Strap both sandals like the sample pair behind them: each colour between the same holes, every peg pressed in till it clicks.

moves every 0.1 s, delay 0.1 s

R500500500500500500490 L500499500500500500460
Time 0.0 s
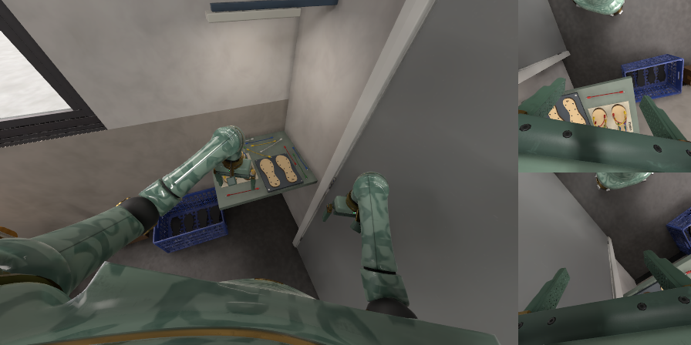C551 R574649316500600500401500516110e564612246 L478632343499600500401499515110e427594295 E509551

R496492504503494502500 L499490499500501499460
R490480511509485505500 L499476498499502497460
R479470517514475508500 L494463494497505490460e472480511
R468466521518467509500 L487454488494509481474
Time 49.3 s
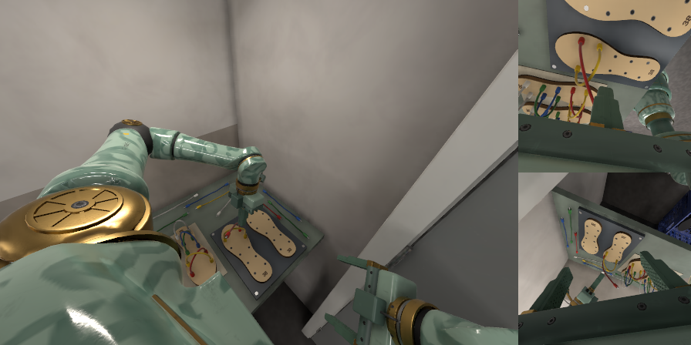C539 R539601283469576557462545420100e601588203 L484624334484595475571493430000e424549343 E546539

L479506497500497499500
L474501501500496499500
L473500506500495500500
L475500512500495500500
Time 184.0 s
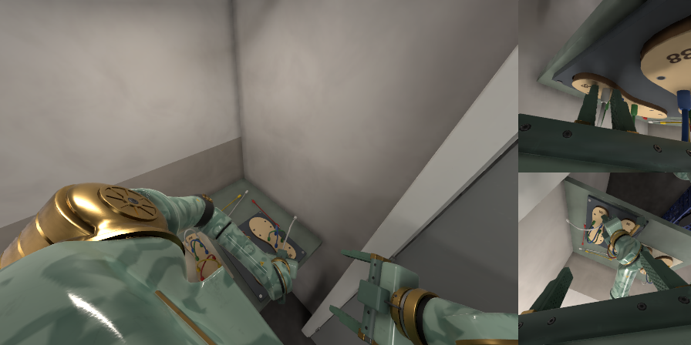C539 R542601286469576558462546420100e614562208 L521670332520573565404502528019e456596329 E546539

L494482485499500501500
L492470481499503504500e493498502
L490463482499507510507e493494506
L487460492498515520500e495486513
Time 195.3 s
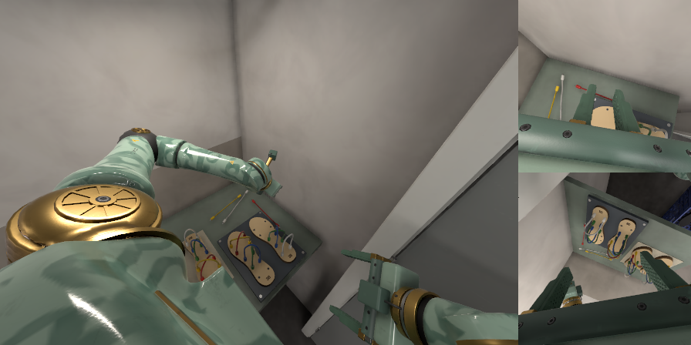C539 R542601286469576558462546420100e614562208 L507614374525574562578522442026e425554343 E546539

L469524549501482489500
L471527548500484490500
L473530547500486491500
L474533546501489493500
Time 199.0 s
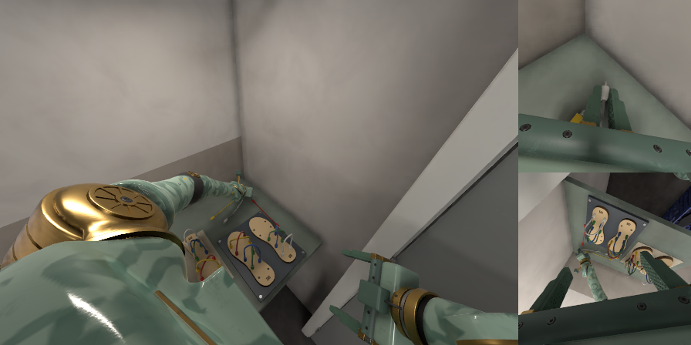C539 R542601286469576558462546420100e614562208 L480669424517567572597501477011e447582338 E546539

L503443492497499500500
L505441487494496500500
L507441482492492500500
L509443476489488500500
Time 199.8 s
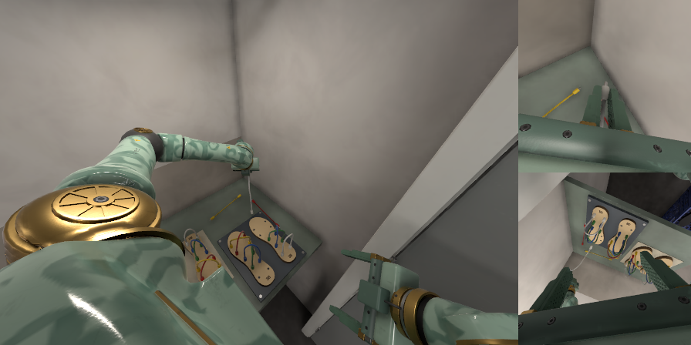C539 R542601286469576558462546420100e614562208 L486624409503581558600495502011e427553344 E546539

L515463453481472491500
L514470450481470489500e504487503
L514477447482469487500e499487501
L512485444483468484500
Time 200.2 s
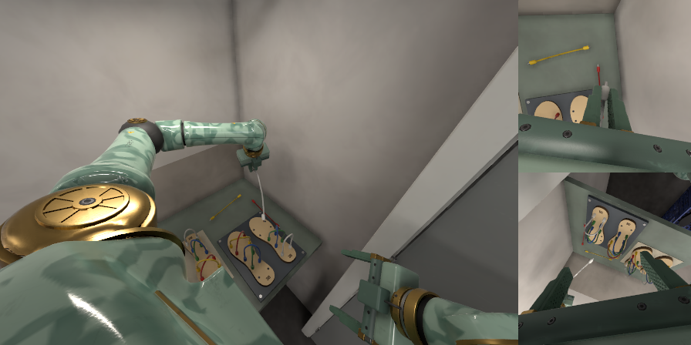C539 R542601286469576558462546420100e614562208 L492610392496593537592489537011e428548345 E546539

L510493441484467481500
L509501439485466479500
L507508439487467478500
L505515441490469478500
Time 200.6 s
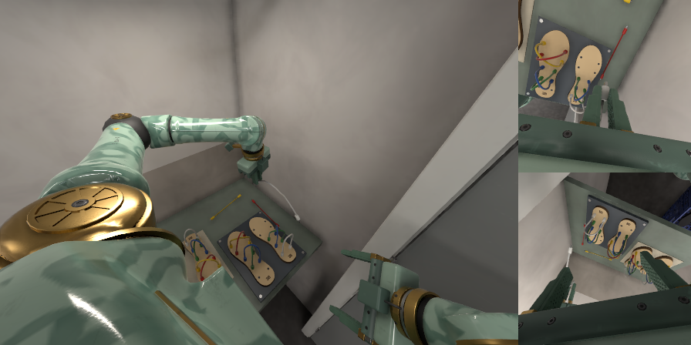C539 R542601286469576558462546420100e614562208 L497606365511598514555482582011e421545342 E546539

L503520444492471479500
L502523451494476481500
L501523459495482483500
L501523465496487486500
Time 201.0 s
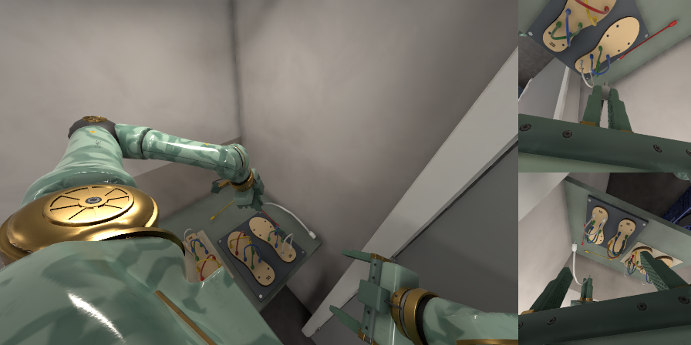C539 R542601286469576558462546420100e614562208 L499612344532594512515482597011e410544336 E546539

L500523470496490488500
L499524473497492490500
L499524475497494491500
L499525478498495491500
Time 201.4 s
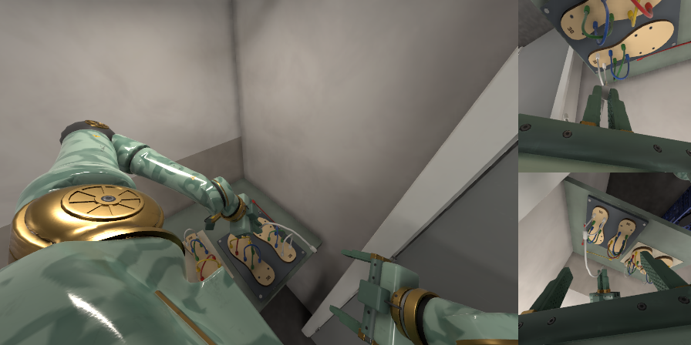C539 R542601286469576558462546420100e614562208 L499624329548586515492487599011e408546334 E546539

L499527480498495492500
L499530481498495492500
L500532481497495492500
L500531484497496493500
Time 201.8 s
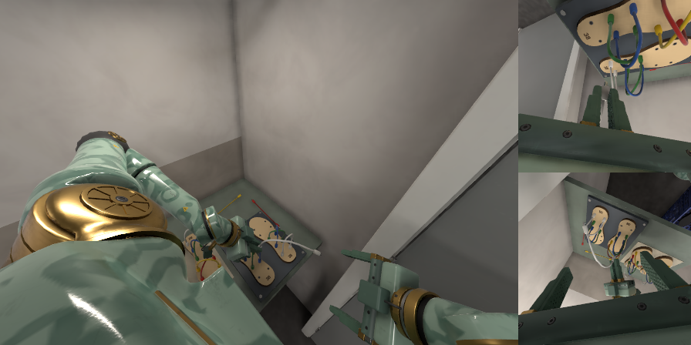C539 R542601286469576558462546420100e614562208 L498634321556581516484491598011e411553335 E546539

L500527488498497495500e512521502
L499525491499498496500
L500523493499498497500
L499523495499498498500
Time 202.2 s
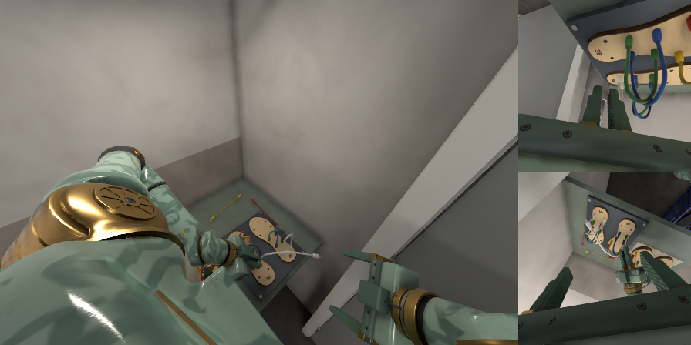C539 R542601286469576558462546420100e614562208 L498647314562577516478497598011e416563336 E546539

L500523497500498498500
L500524497
L500523498
L500514499
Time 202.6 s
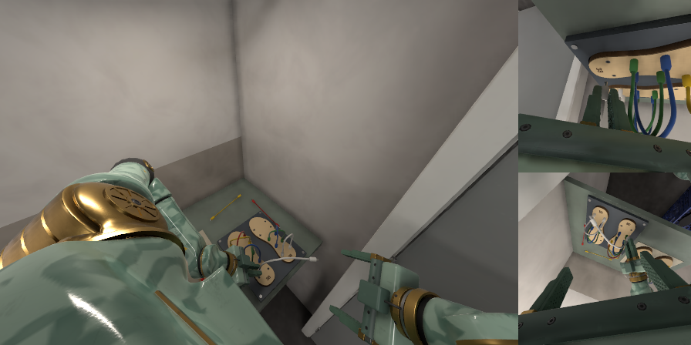C539 R542601286469576558462546420100e614562208 L498658312564574517476498597011e419571335 E546539

hold
hold
hold
hold
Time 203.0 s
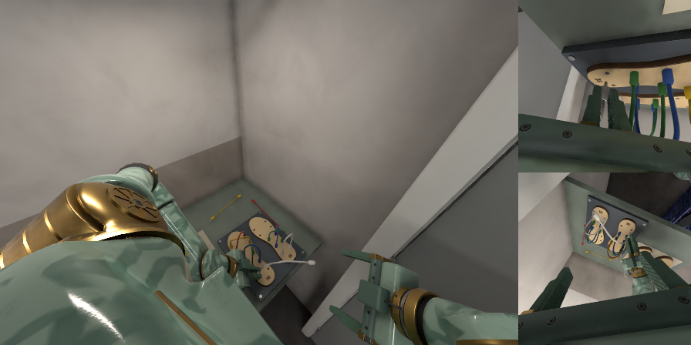C539 R542601286469576558462546420100e614562208 L498663312564575518476498597011e420573334 E546539

hold
L499506499499500499500
L498512499
L499511499
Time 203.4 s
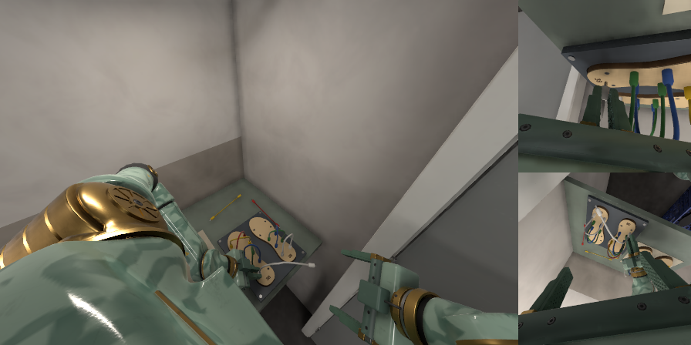C539 R542601286469576558462546420100e614562208 L498663312564575517476498597011e420574334 E546539

L499508499e505504500
hold
hold
hold
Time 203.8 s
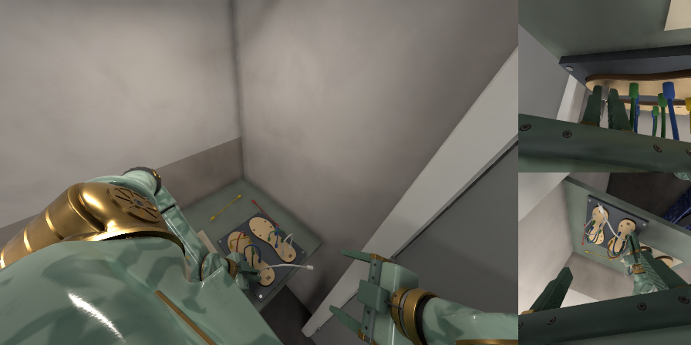C539 R542601286469576558462546420100e614562208 L497668312565574517476499597011e422576333 E546539

hold
hold
hold
L500505500
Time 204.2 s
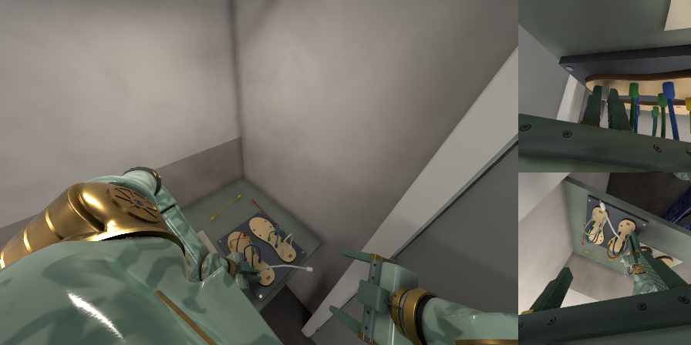C539 R542601286469576558462546420100e614562208 L497668312565574517476499597011e422576333 E546539

L500508500
L501510500
L501512500
hold
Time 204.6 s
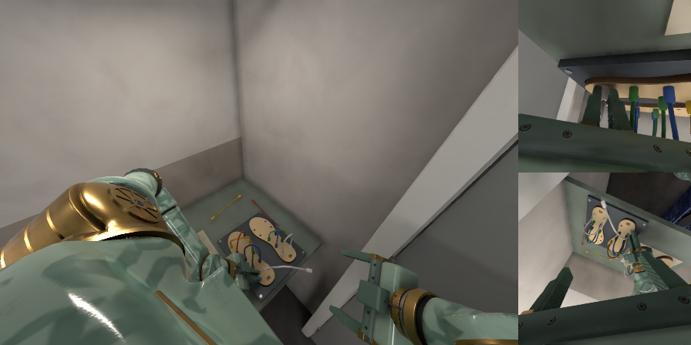C539 R542601286469576558462546420100e614562208 L498669312566574517476499597011e423577333 E546539

hold
L500509500
hold
hold
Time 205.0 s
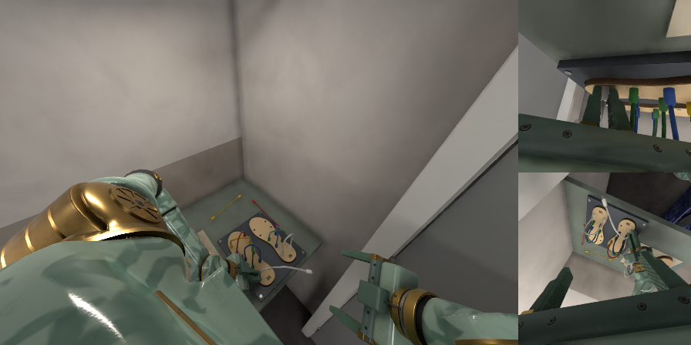C539 R542601287469576558462546420100e614562208 L498670312566573518476499597011e422577333 E546539

hold
hold
hold
hold
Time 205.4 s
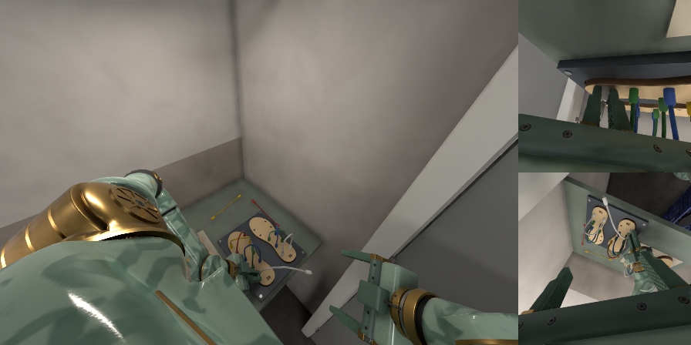C539 R542601287469576558462546420100e614562208 L498670312566573518476499597011e423577333 E546539

hold
hold
hold
hold
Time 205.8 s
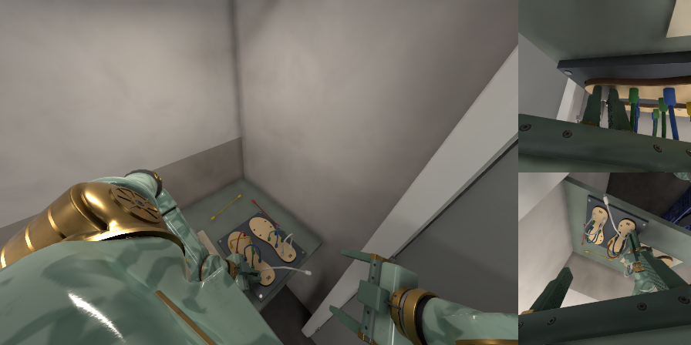C539 R542601287469576558462546420100e614562208 L498670312566573518476499597011e422577333 E546539

hold
hold
hold
hold
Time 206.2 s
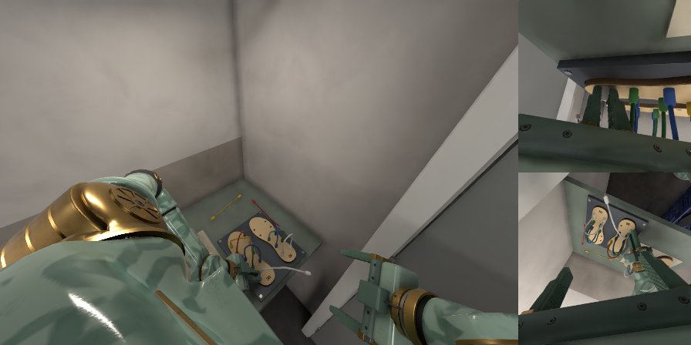C539 R542601287469576558462546420100e614562208 L498670312566573518476499597011e422577333 E546539

hold
hold
hold
hold
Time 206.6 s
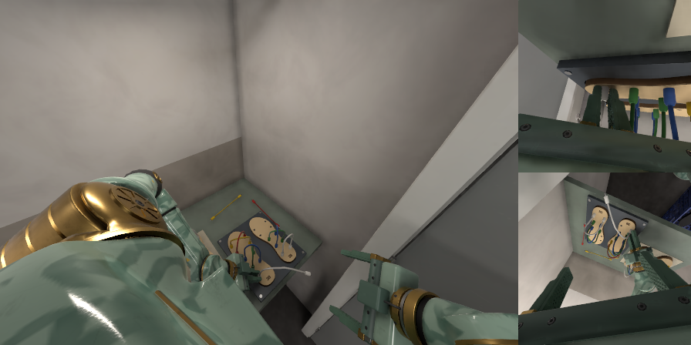C539 R542601287469576558462546420100e614562208 L498670312566573518476499597011e422577333 E546539

L500506500
L500504500499500503510
L500503500500500502508
L501502500500500501500
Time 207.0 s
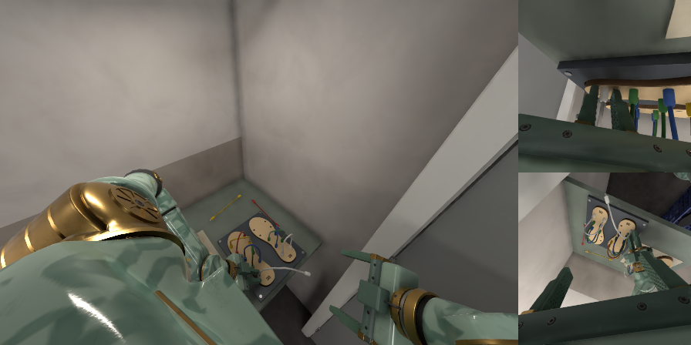C539 R542601286469576558462546420100e614562208 L497670312565574517476499597021e422577333 E546539

hold
L500500500
L493492498
L484482496
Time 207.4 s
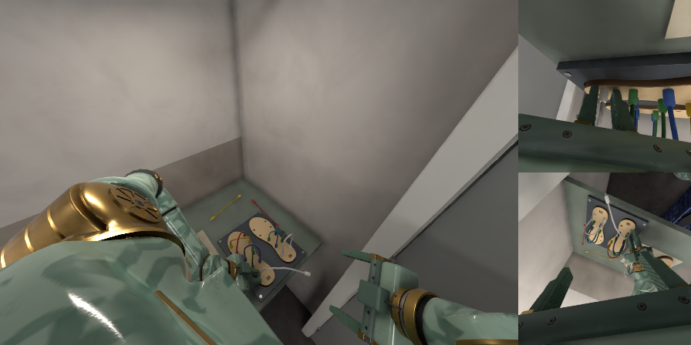C539 R542601286469576558462546420100e614562208 L497670312565574517476499597019e422577333 E546539

L476473493
L472468492
L469463491
L470462490500501501507
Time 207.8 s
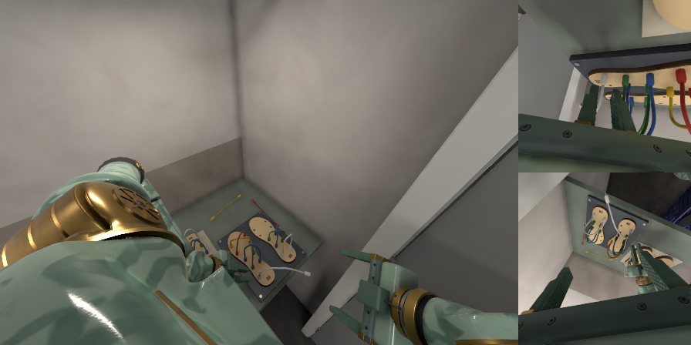C539 R542601286469576558462546420100e614562208 L488660309565574517476499597019e414568333 E546539

L481469484496503504500
L494479477491506507500
L502492473487509509500
L506501471484511509500
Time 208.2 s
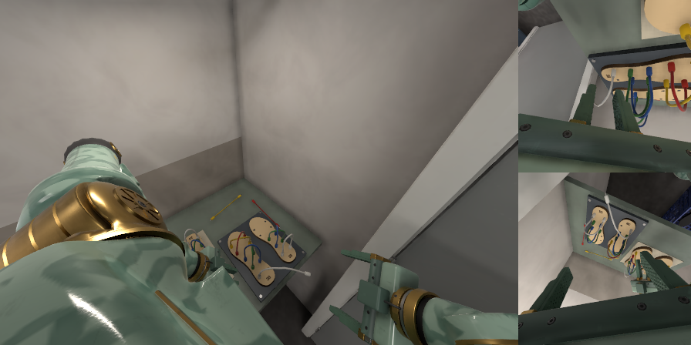C539 R542601286469576558462546420100e614562208 L480646301559580507481506598026e407554331 E546539

L509504470482512506500
L511503470481511503500
L513501471480510500500
L516498471479509498500
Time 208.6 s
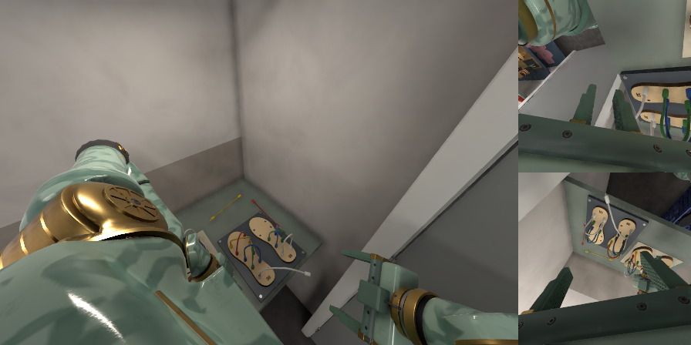C539 R542601286469576558462546420100e614562208 L484647289552582476495531595026e410556333 E546539

L522496472477507494500
L528493474476503489500
L533491479476498486500
L538489484476493483500e528525506
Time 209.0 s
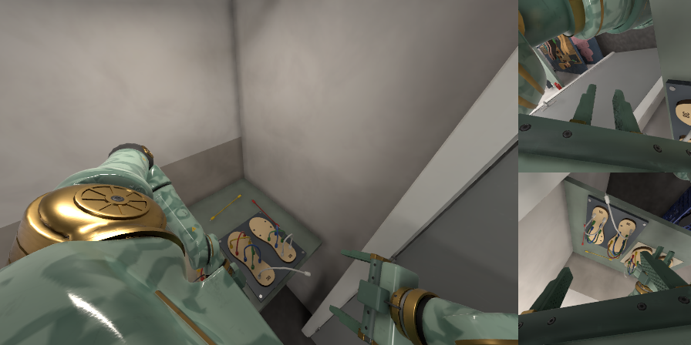C539 R542601286469576558462546420100e614562208 L495645277559562448507560579026e420561338 E546539

L545488491476486480500e516536493
L550488501476477479500e509545483
L552493515479468482500e504549474
L550500526483461486500e501550467
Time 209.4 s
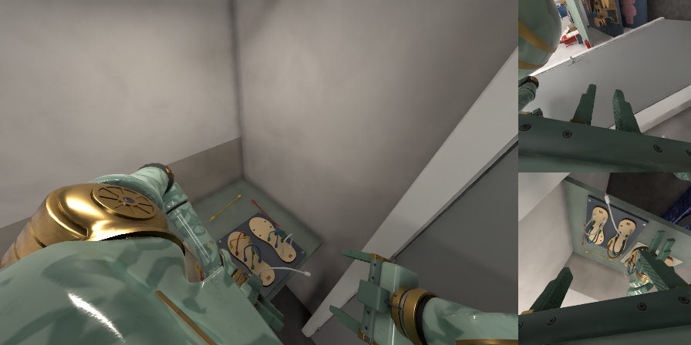C539 R542601286469576558462546420100e614562208 L515641276584523451511581557026e429575337 E546539

L543509535488457493500e500547461
L534518540490455500500e501543458
L523525538492458506500e503537460
L514528534494463511500e506531463
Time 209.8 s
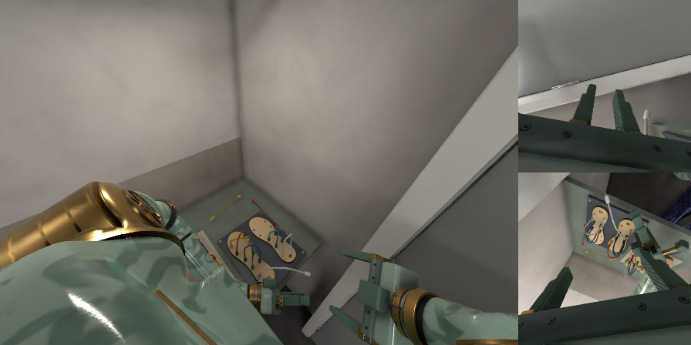C539 R542601286469576558462546420100e614562208 L533646291599511507487590542026e431595323 E546539

L507526527496470512500e507523470
L502523520496477512500
L498520516497481511500
L496518514497485510500
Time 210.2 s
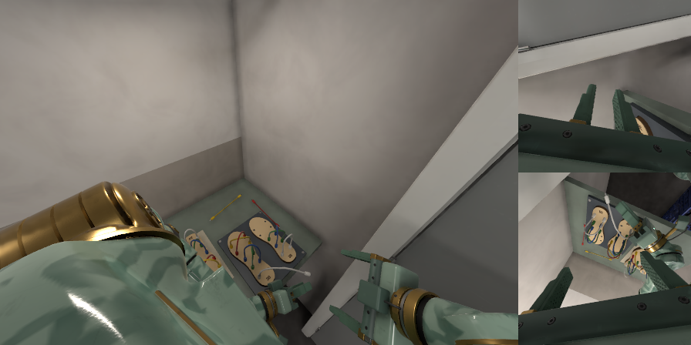C539 R542601286469576558462546420100e614562208 L536657302585528544458587526026e434606310 E546539

L497511508498491507500
hold
hold
hold
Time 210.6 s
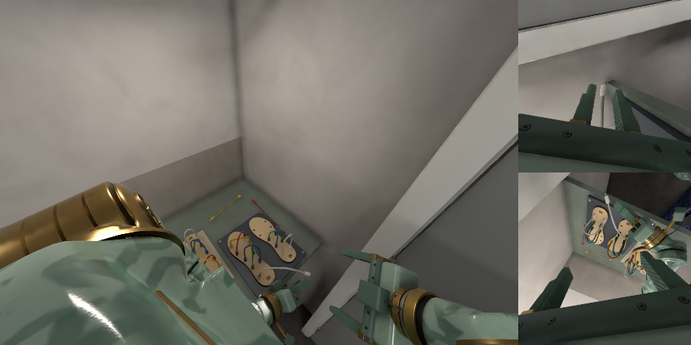C539 R542601286469576558462546420100e614562208 L535661304577536552449584519026e436608306 E546539

L507502510
L513505519501499499500
L513505519
L509503512
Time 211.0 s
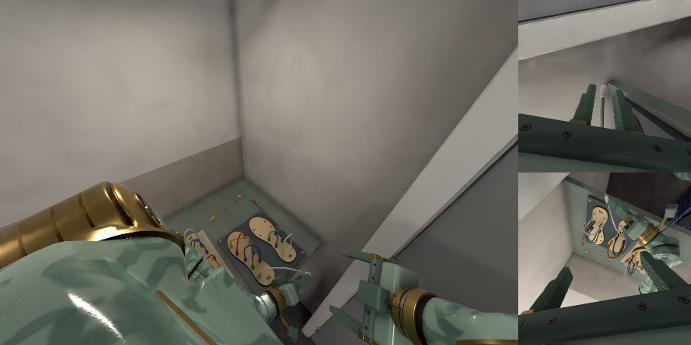C539 R542601286469576558462546420100e614562208 L538662309577535553449584519026e438609307 E546539

L504501506
L501499502499500500474
L500499500
hold
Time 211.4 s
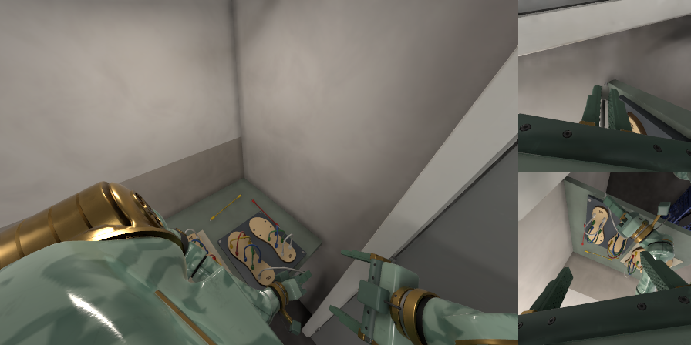C539 R542601286469576558462546420100e614562208 L540662312577535553449584518011e440609308 E546539

hold
L499499501502499500500
L494493506507495502500
L487487511512489505500
